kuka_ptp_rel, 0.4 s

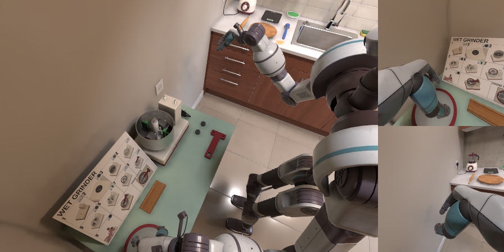R joints 9 35 28 129 13 -92 84, 547 -587 369, 64 10 -77, 17 -99 1, 17, tips 21 32 153, 23 84 155, 8 55 93. L joints -1 16 25 123 22 -67 38, 531 459 159, 38 -29 -88, -74 -67 -9, 47, tips 21 -12 153, 22 -105 154, 8 -54 93. Torso joints 552. Base. Camera 384 512 1030, 16 -56 -81, -94 -34 4

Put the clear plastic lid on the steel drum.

R: PTP_REL {A1 0.09, A2 0.04, A3 0.08, A4 0.12, A5 0.07, A6 -0.09, A7 0.02}
R: GRIP(17.0)
L: PTP_REL {A1 -3.01, A2 -2.51, A3 1.30, A4 -4.11, A5 -7.89, A6 4.96, A7 11.97}
